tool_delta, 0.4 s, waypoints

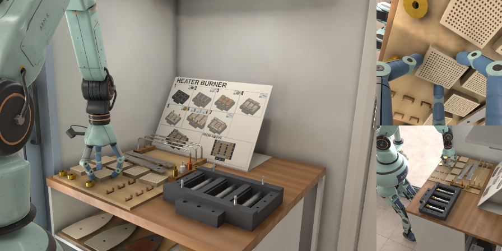R -249 379 964, 0 100 0, 61 0 80, 57, tips 0 -35 146, 33 17 146, -33 18 146. Base. Camera 405, 0 24 97, 100 -2 0

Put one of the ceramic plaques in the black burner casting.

R483506460500500500485t500506499i488497497m512496497 B500500500
